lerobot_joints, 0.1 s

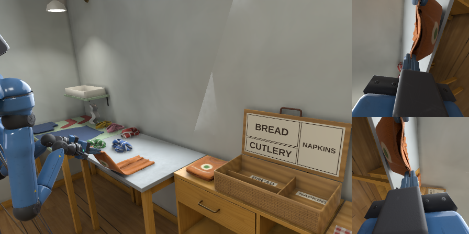R joints -38 -17 140 -31 -65 -62, 450 -62 1008, 90 10 -42, 42 5 91, 4. L joints -36 -18 141 -28 -64 -64, 452 65 1008, 90 -13 -42, -42 6 -91, 3. Torso joints 654. Base. Camera -140 -1339 1547, 67 70 -27, 71 -70 -7
{"right_j1.pos": -37.7, "right_j2.pos": -17.3, "right_j3.pos": 140.4, "right_j4.pos": -31.1, "right_j5.pos": -65.3, "right_j6.pos": -61.6, "right_grip.pos": 4, "left_j1.pos": -35.6, "left_j2.pos": -17.8, "left_j3.pos": 140.8, "left_j4.pos": -28.0, "left_j5.pos": -63.8, "left_j6.pos": -64.2, "left_grip.pos": 3, "t1.pos": 653.9, "forward.pos": 0.0, "left.pos": 0.0, "turn_left.pos": 0.0}

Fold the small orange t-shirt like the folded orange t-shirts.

{"right_j1.pos": -38.6, "right_j2.pos": -18.0, "right_j3.pos": 141.2, "right_j4.pos": -34.0, "right_j5.pos": -62.6, "right_j6.pos": -60.2, "right_grip.pos": 6, "left_j1.pos": -36.3, "left_j2.pos": -18.4, "left_j3.pos": 141.7, "left_j4.pos": -30.2, "left_j5.pos": -61.3, "left_j6.pos": -63.0, "left_grip.pos": 5, "t1.pos": 654.0, "forward.pos": 0.0, "left.pos": -0.1, "turn_left.pos": 0.0}
